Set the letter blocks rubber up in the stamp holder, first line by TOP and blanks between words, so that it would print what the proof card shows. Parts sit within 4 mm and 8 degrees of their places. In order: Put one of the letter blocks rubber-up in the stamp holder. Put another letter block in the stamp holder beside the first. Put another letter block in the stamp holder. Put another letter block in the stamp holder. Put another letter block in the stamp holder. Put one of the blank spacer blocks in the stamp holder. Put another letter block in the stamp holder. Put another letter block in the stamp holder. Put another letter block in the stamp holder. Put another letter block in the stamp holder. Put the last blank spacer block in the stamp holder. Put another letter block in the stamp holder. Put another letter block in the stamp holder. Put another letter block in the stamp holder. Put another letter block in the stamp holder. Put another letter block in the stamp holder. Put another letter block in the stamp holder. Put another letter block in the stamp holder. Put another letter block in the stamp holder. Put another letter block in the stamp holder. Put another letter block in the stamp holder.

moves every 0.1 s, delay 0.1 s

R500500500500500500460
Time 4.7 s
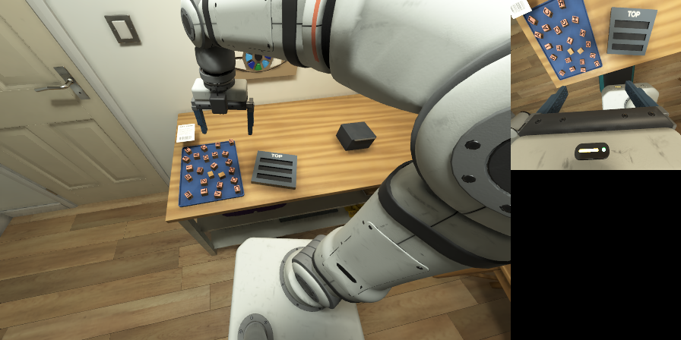C554 R482584338500600499600500497110e538516264

R498501499500501500460
R495504499500503500460
R487511497500507500460
R477520495500512500460
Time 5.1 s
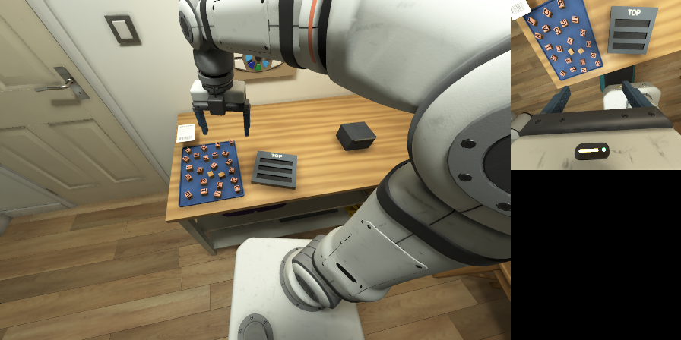C554 R481585338500600499600500494095e538516265

R470530493500515500460
R467538492500517500460
R466542492500518501467
R466543492500518501500
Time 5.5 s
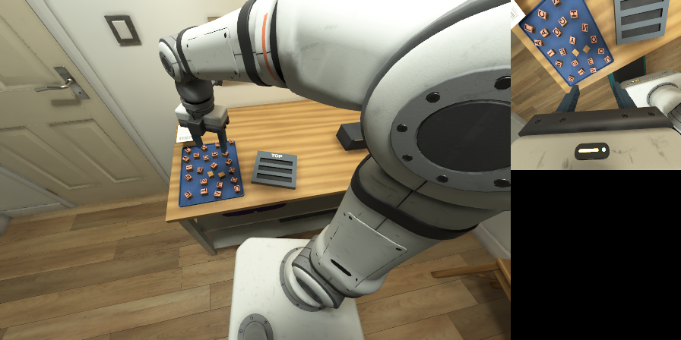C554 R468599335500600499596499471059e532517270

R466544492500517501500
R467544492500517500500
R467543492500518500500
R466543492500518501500
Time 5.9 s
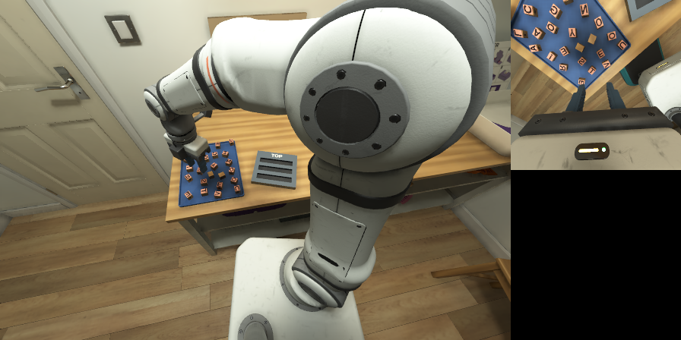C554 R454617331501600499585499448039e521519278

R467541492501516501500
R470537493501513501500
R476530494500510501500
R483523496500506501500
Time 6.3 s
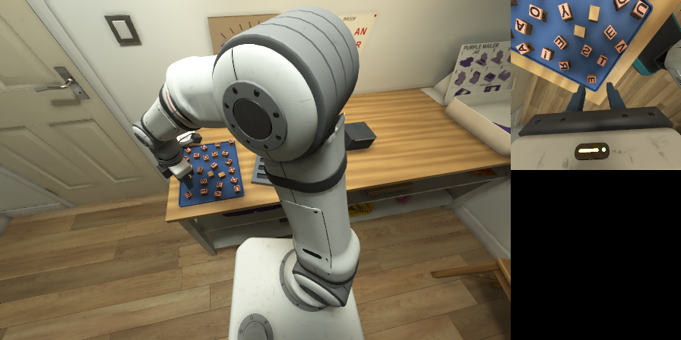C554 R441634328500600500572500430039e507524284

R490514498
R496507499
R499503500500500500500
hold
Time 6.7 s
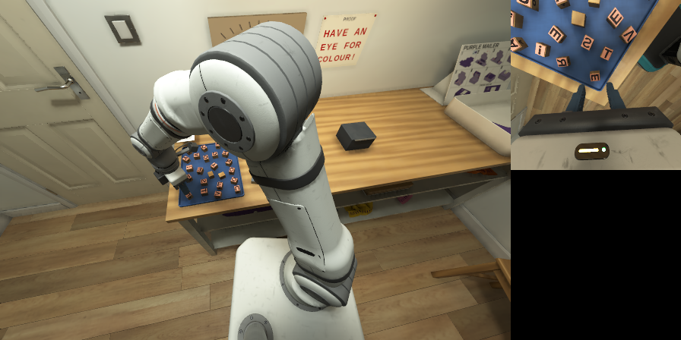C554 R437640327500600500569500428039e501527286

hold
R501499500
hold
hold
R500508500500499500496
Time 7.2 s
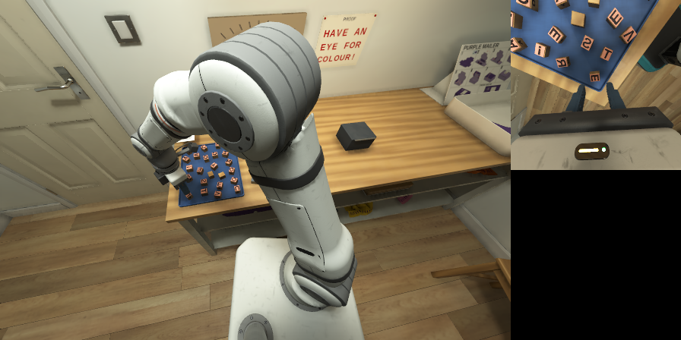C554 R437640327500600500569500428039e501527287

R500516500
R500520500500499500500
R500519500500499500500
R500517501500499500500
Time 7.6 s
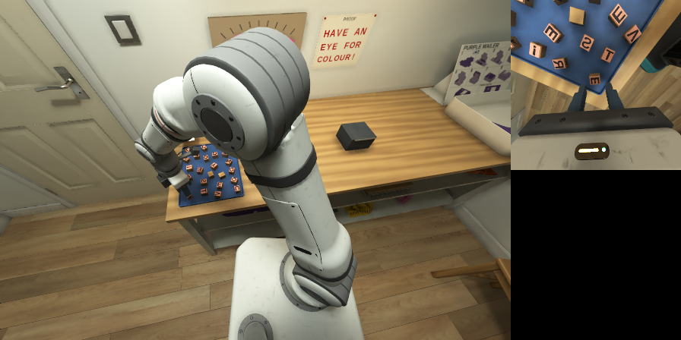C554 R437645327500600500570500428035e499528288

R500516501
R500513500
R500510499
hold
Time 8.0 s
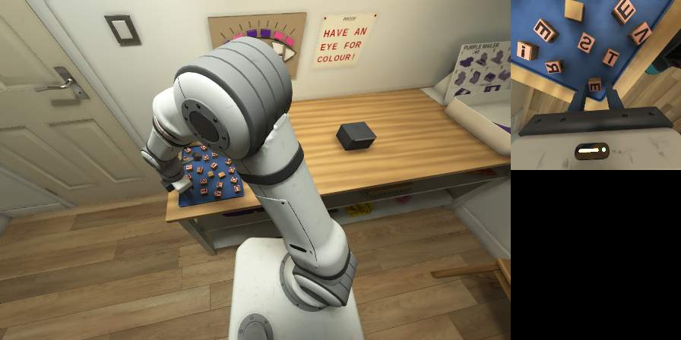C554 R437652327500600500570500429035e495531290

R500502500
hold
R500500500500500500464
hold
hold
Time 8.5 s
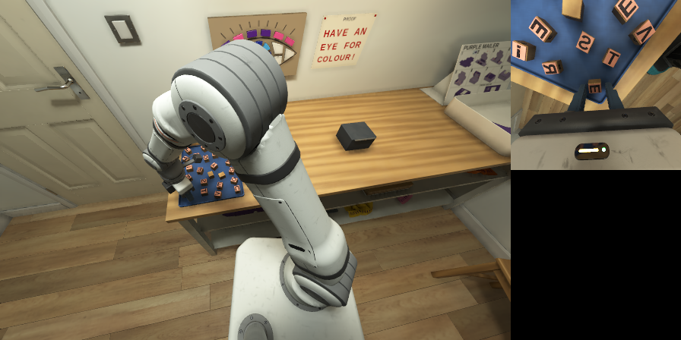C554 R437653327500600500570500429035e495531291

hold
hold
hold
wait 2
R500492500
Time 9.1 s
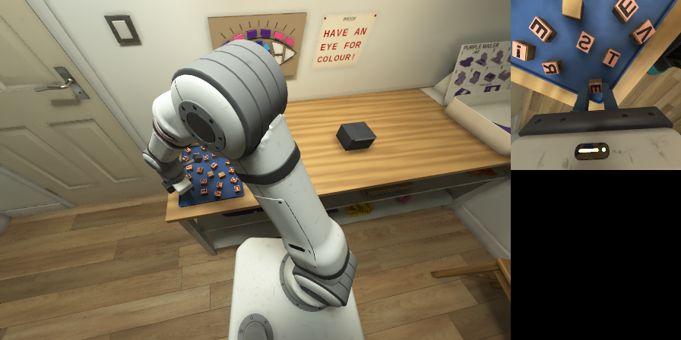C554 R437653327500600500570500429023e495531291

R501484500
R504475501500501500500
R509471503500502500500
R522474506500506500500
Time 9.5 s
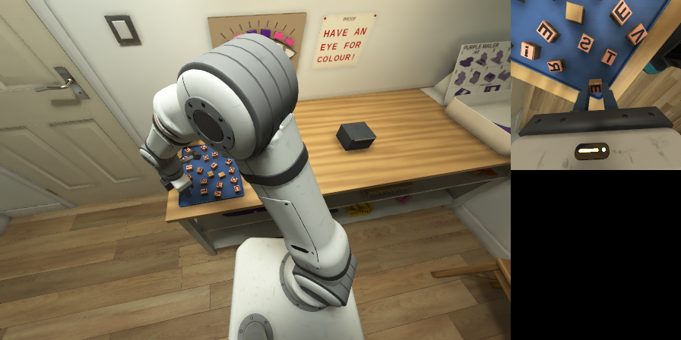C554 R438648327500600500570500429023e498529289

R536482510500510500500
R546491513500513500500
R550497514500515500500
R551500514500515499500
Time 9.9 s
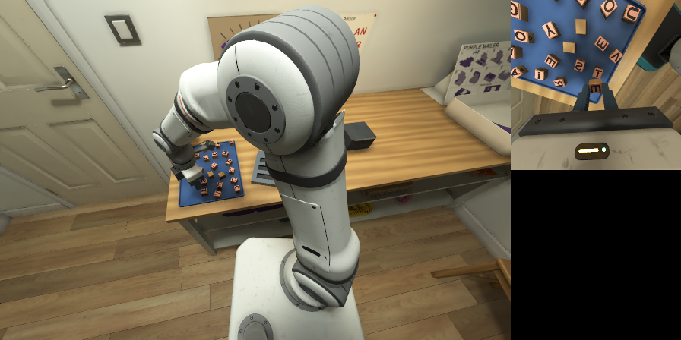C554 R451639331499600500560500420023e509524286

R551500515500515499500
R551500515500515499500
R551500514500515500500
R551500514500514500500
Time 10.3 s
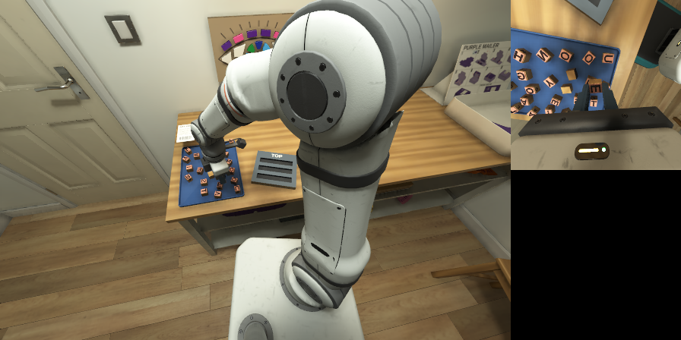C554 R473639337500600500541500409023e520520284

R551500515500514499500
R551500515500515499500
R551500514501515499500
R551499514501514499500
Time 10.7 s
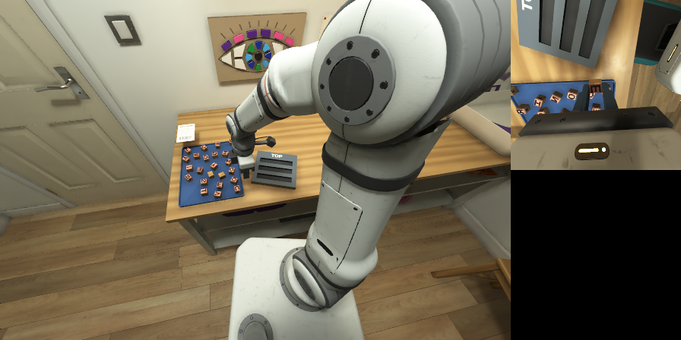C554 R494640343499600499521499402023e528519283

R551500515500514499500
R551500516500515499500
R551500515500515499500
R548501514500513499500
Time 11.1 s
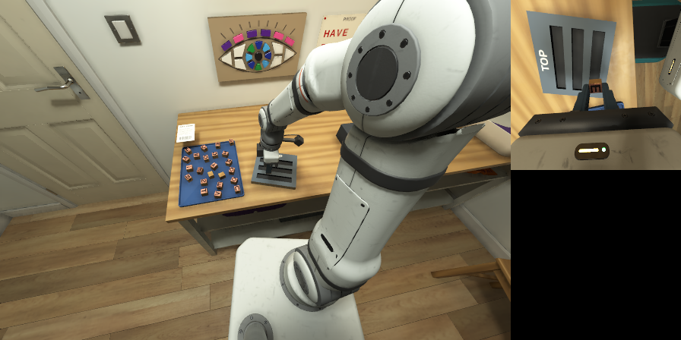C554 R516640349499600500499500400023e534518283

R544504513500510499500
R533506511501506499500
R522506507501503500500
R511504503500501500500
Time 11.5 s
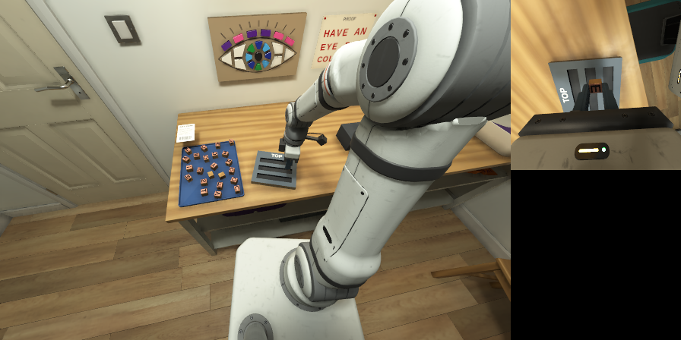C554 R533641354500600500484500401023e538519286

R504503501
R500502501
hold
hold
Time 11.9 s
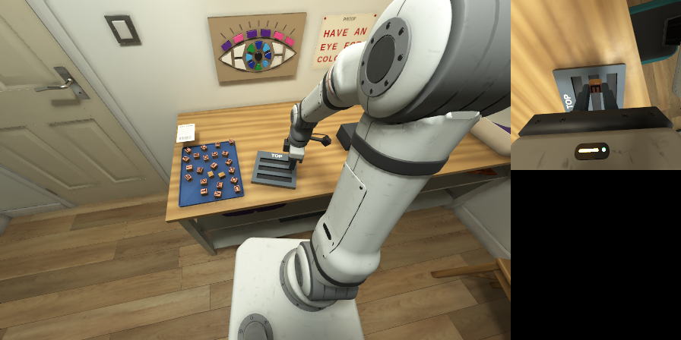C554 R537642355500600500483500401023e539519288

hold
R499506502
R497511504
R498513504
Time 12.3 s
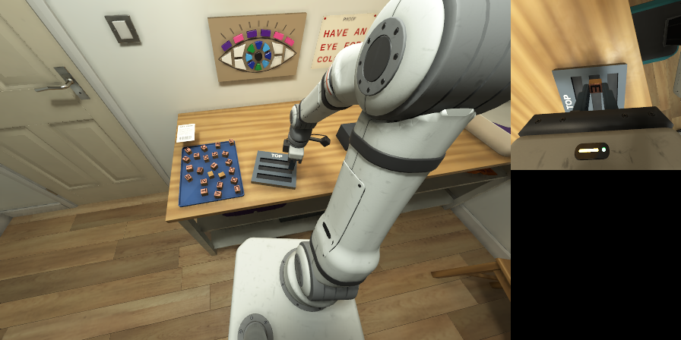C554 R536644356500600500483500401023e539520289

R499512502
R501512500
R501511500
R501510499
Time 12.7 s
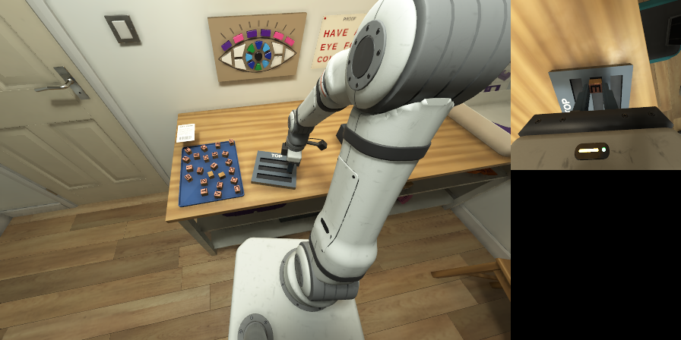C554 R536649357500600500483500401023e538521294

R500508499500500500510
R500505500500500500509
hold
hold
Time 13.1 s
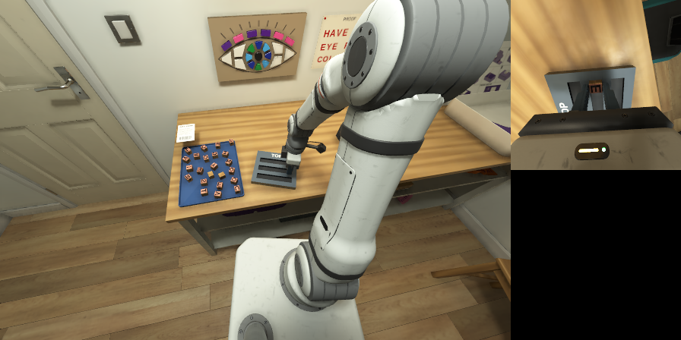C554 R536652356500600500483500401030e538522297

hold
hold
R500494500
R499487500
R494480502500496500500
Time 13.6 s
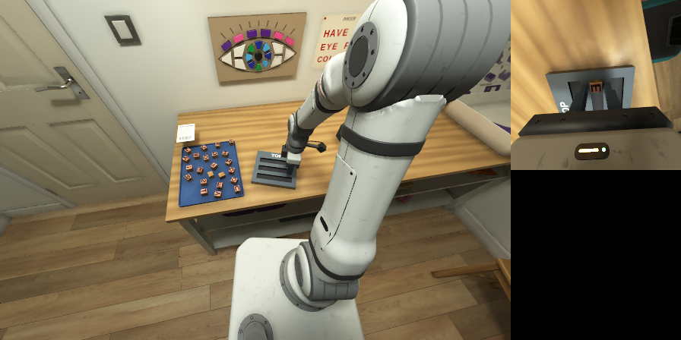C554 R536651357500600500483500401032e538522296

R485477505500491500500
R471480510500482500500
R459485513500474500500
R452493516500469500500
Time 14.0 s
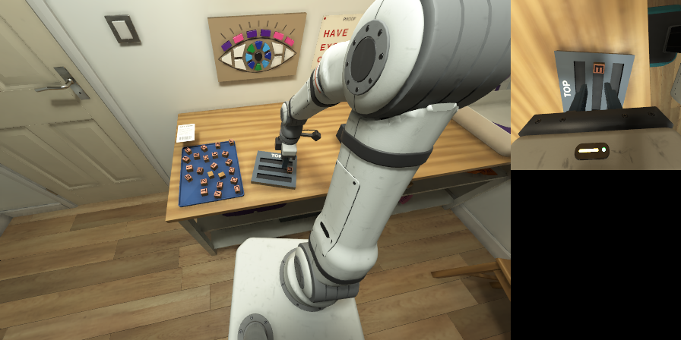C554 R527642360500600500502500400032e536520292

R450498517500468500500
R449500517500468500500
R449500517500468501500
R450500516500468501500
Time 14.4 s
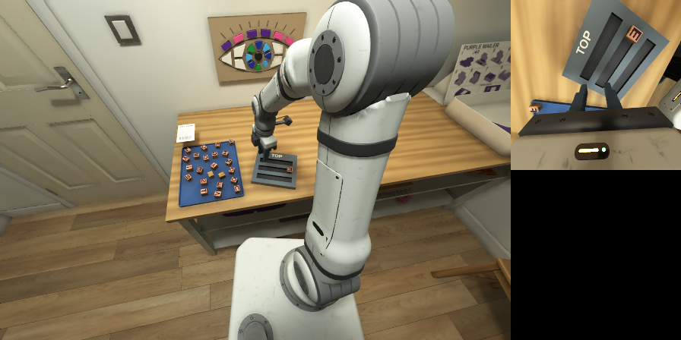C554 R506641367501600500547500412032e529523297

R450500516500468500500
R449500517500468500500
R450501517500469501500
R453503516500473501500
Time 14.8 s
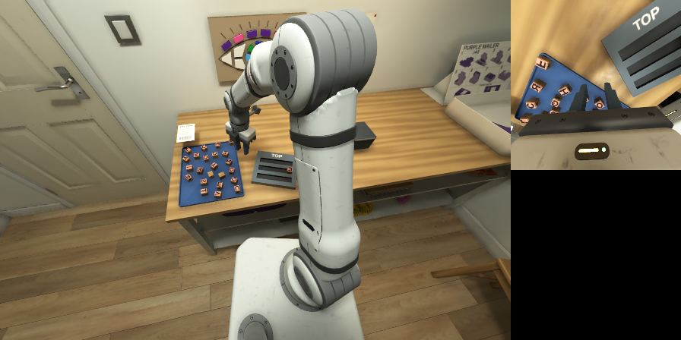C554 R485641374501600500582499443032e519528305

R457506514500478500500
R467508511500485500500
R479508507500492501500
R490506503
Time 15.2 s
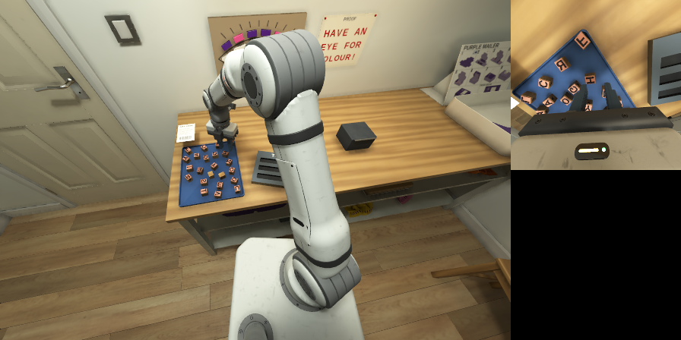C554 R469644379501600499595499468032e510534312

R496505501
R499503500501500500500
hold
R501499500500500500500
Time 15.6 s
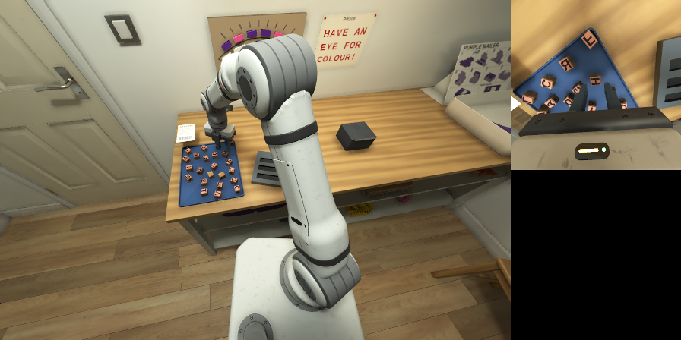C554 R467646380500600500595500470032e508536313

hold
R500500500
R500502499
R500509500500499500500
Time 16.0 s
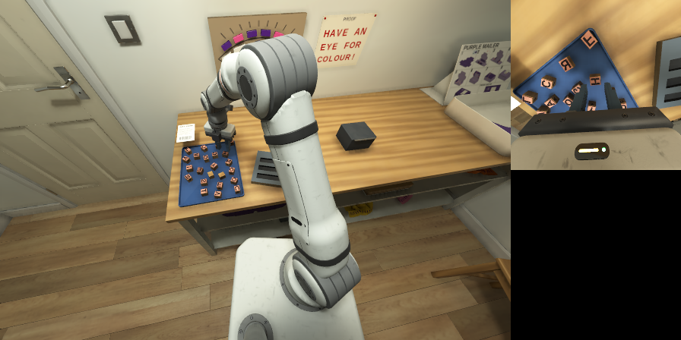C554 R467645380500600500595500470032e508536313

R500516501
R500519501
R500516500
R501509500
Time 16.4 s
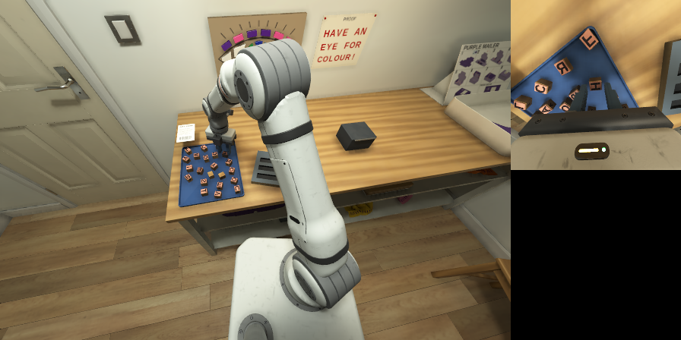C554 R467652380500600500596500470032e507538316

hold
hold
R500500500500500500468
hold
hold
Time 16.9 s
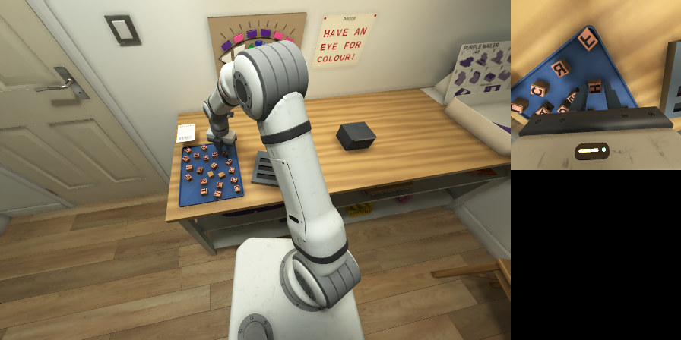C554 R467653380500600500596500470032e506539317

R500499500
hold
hold
hold
R500492500
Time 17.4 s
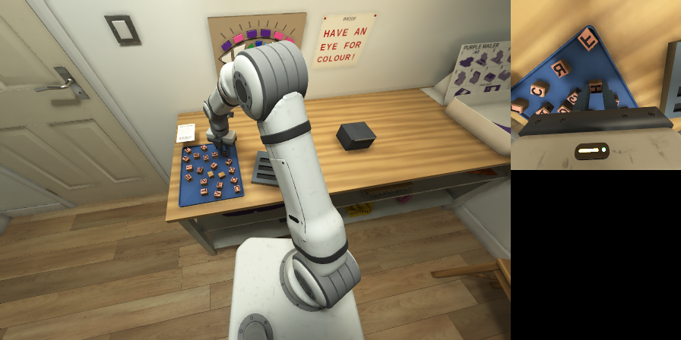C554 R467653380500600500596500470023e506539317

R500484500
R503475499500502500500
R509472498500506500500
R524475495500515500500
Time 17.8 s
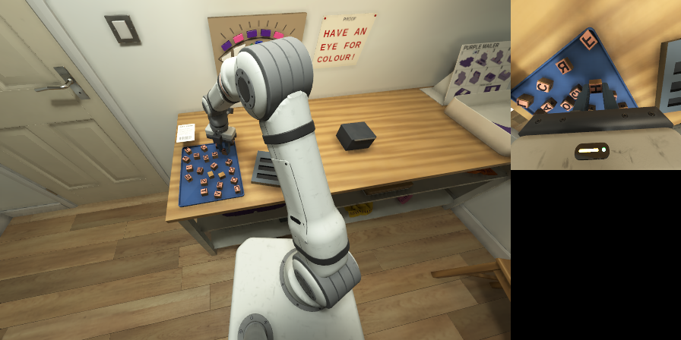C554 R467648380500600500595500469023e508537314

R539483493500524500500
R548491491500529500500
R552497490500532500500
R553500490500534500500
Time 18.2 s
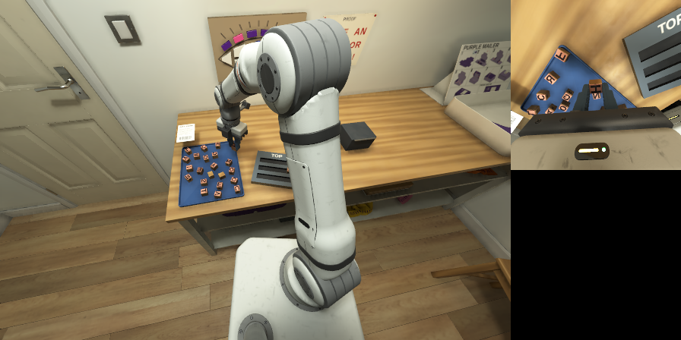C554 R482640377500600500582500442023e517530308

R554500490500534500500
R554500490500533499500
R553499490500533499500
R553500491500533500500
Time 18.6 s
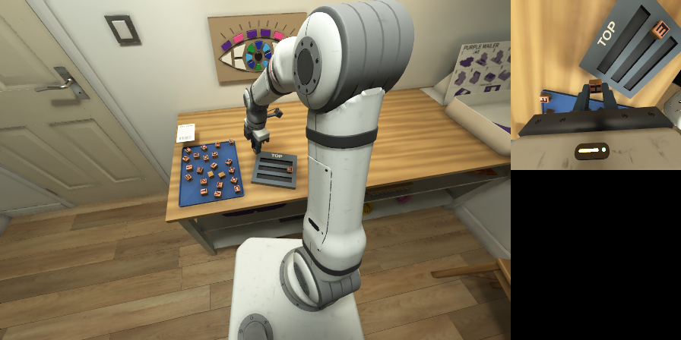C554 R504640373499600500544501410023e527525302

R553501490500533500500
R551503491499529499500
R546505492499523499500
R535508494500515499500
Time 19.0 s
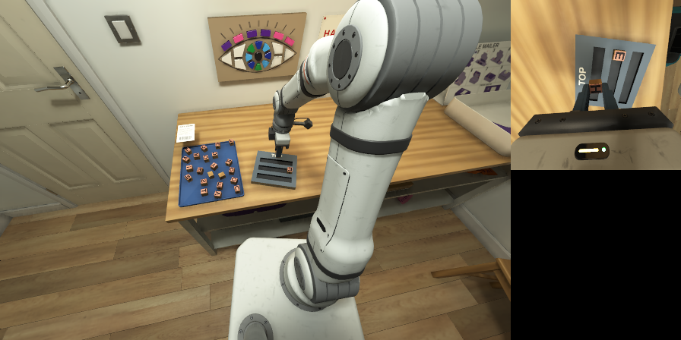C554 R526640369499600500498500400023e535523298

R522509496500508499500
R510508498500503500500
R504506499500501500500
R501503500
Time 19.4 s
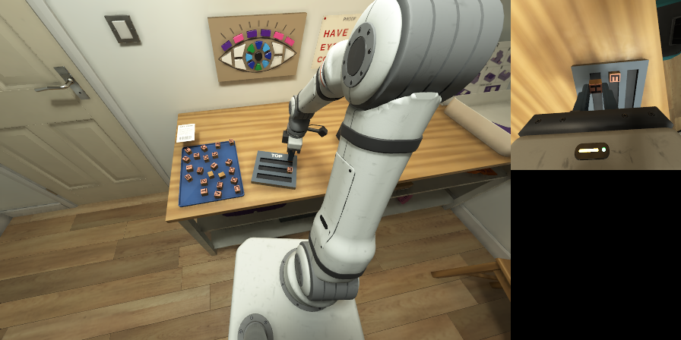C554 R537644367500600500483500401023e539523298

hold
hold
hold
R500506500
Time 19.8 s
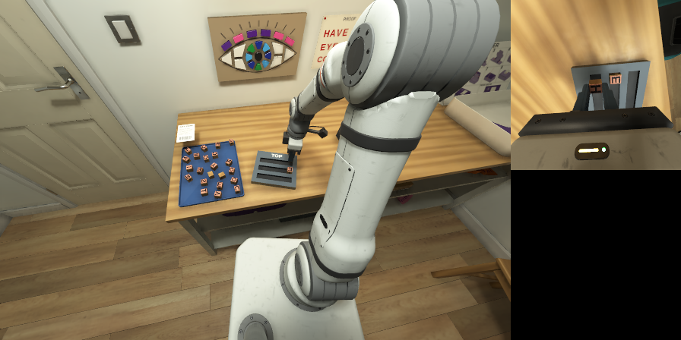C554 R537645367500600500483500401023e539523299

R501513501
R501515501
R501513500
R500510499
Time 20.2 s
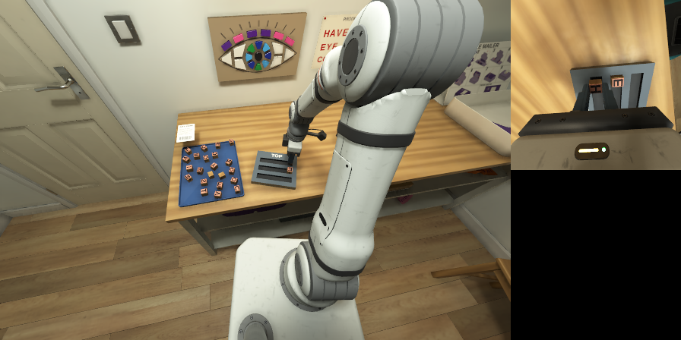C554 R538649367500600500483500401023e539524302

R501508500500500500510
R500505500500500500509
hold
hold
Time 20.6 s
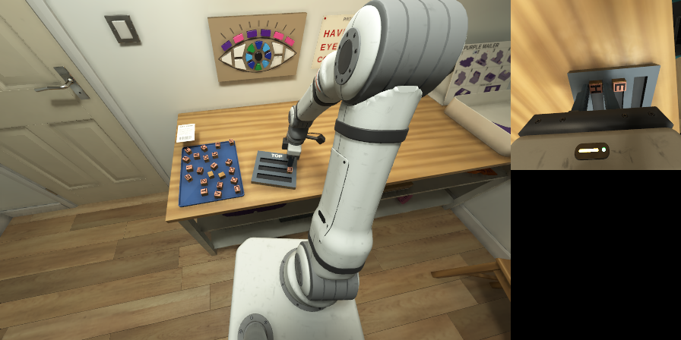C554 R538652367500600500483500401030e539525304

hold
hold
R500493500
R499487500500499500500
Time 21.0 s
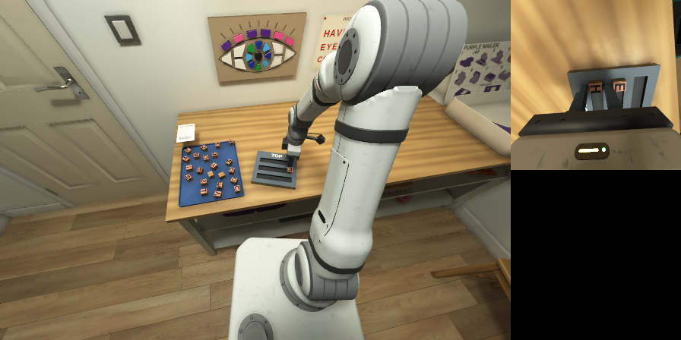C554 R538652367500600500483500401032e539525304

R493480501500495500500
R484477502500491500500
R468479503500482500500
R454486504500474500500
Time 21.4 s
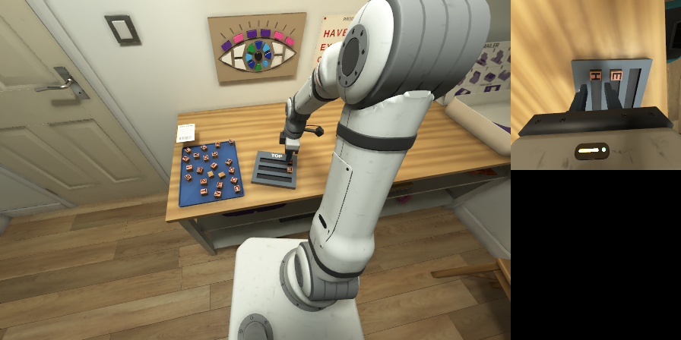C554 R533644368500600500493500400032e538523299

R445493505500469500500
R443498505500468500500
R443500504500468500500
R443500505499467501500
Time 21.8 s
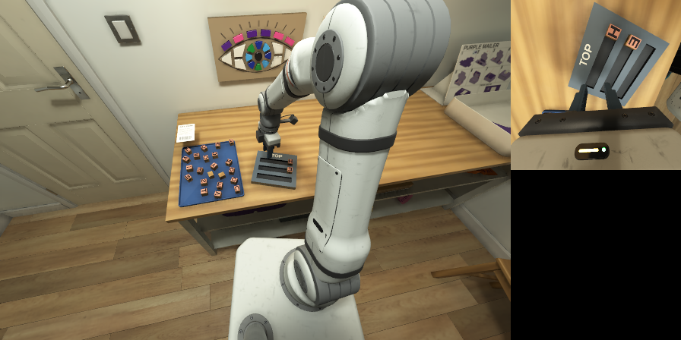C554 R510641370501600500537500407032e530524299

R442500506499467501500
R443500505500468501500
R442500505500468500500
R443500505500468500500
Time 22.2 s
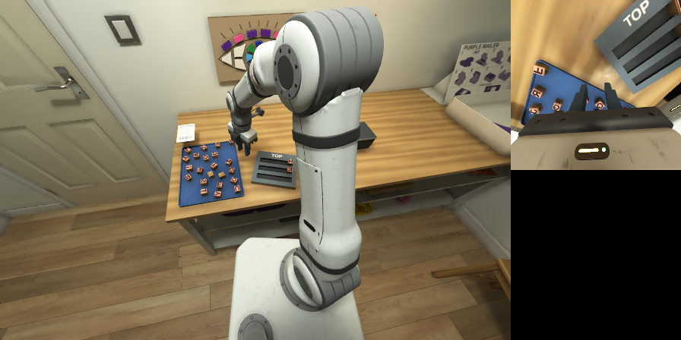C554 R486641372500600500576500434032e520527304

R443501506500467501500
R443500505500467501500
R443500505500468501500
R443501505500469500500
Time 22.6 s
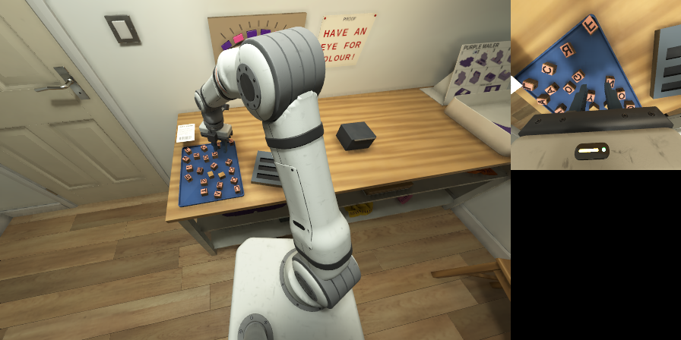C554 R462641374500600500597500477032e508533309

R447503505500472500500
R451505504500477501500
R463507503500485501500
R476508502500493501500
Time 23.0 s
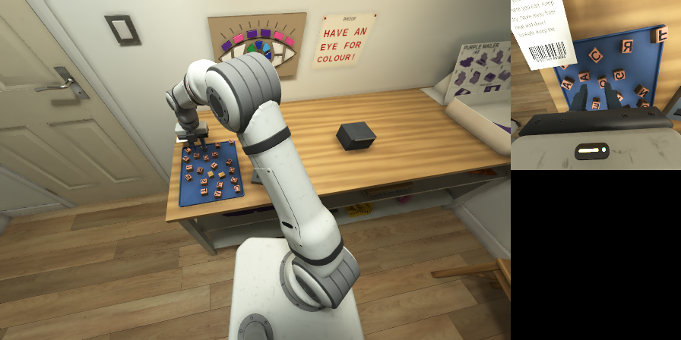C554 R440643376500600500599500515032e496542313

R489507501501497500500
R497505501
R499502500
R500501500500501501500
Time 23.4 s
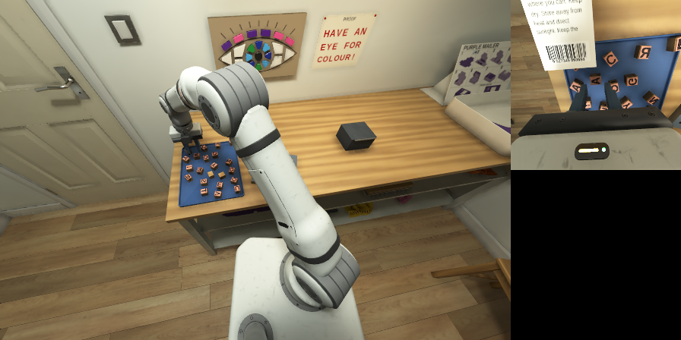C554 R435645377501600500598499520032e492546315

hold
hold
R500509500
R500518500
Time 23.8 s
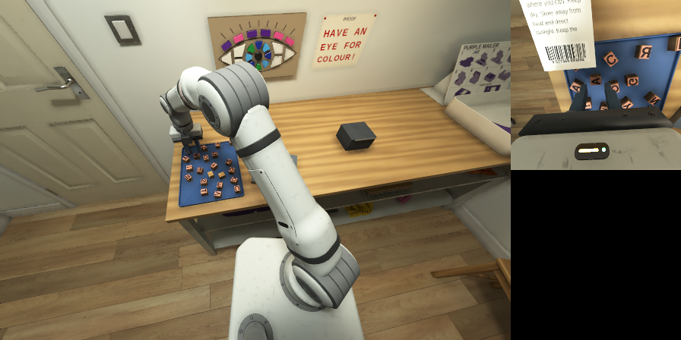C554 R435646377500600500598500519032e492546315

R500521500
R500517499500499500500
R500509499
R500503500
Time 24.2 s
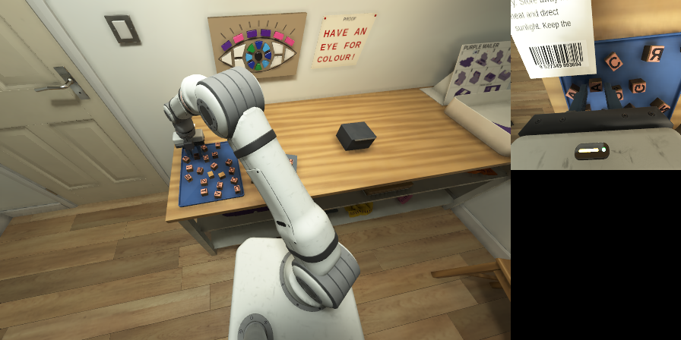C554 R435654376500600500598500520032e490548317

hold
R500500500500500500468
hold
hold
hold
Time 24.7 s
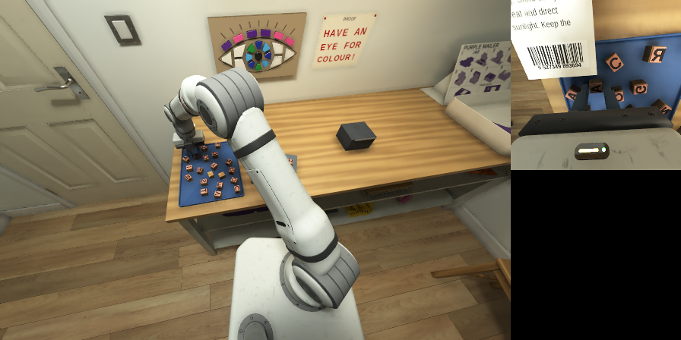C554 R435654377500600500598500520024e490549317

hold
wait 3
R500492500
R501484500500501500500
R504475499500503500500
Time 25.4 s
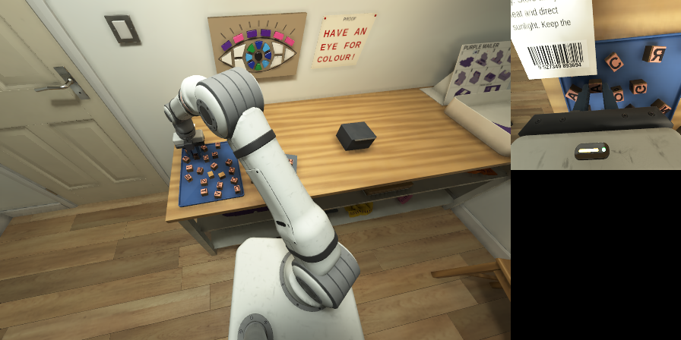C554 R435653376500600500598500520023e490548317

R510471499500506500500
R524475498500514500500
R540482497500523500500
R550491496499530500500
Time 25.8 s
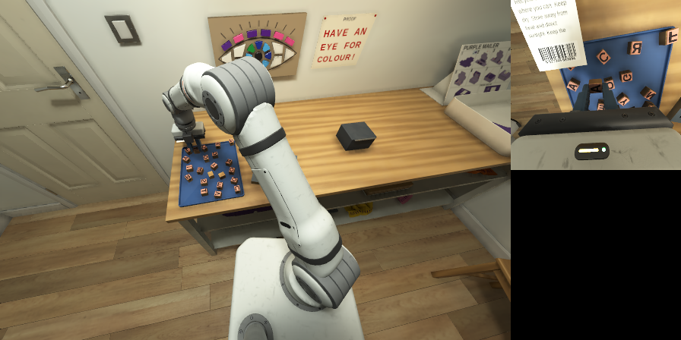C554 R440642376500600500600500509023e495542313

R554496495499533500500
R555500495500533500500
R556500495500533499500
R556500495500534499500
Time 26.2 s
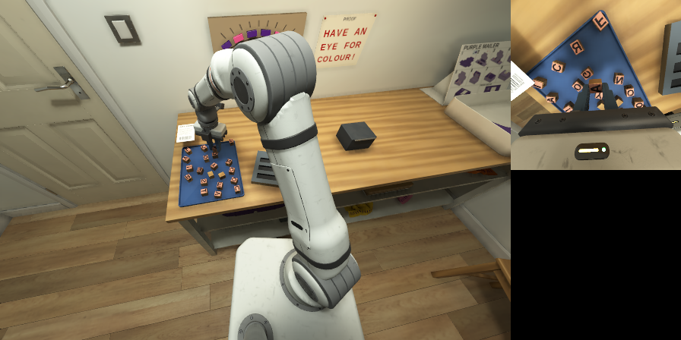C554 R462640374499600500593501464023e508533309

R555500495500534500500
R555499495500533500500
R556499495500533499500
R556500496500533499500
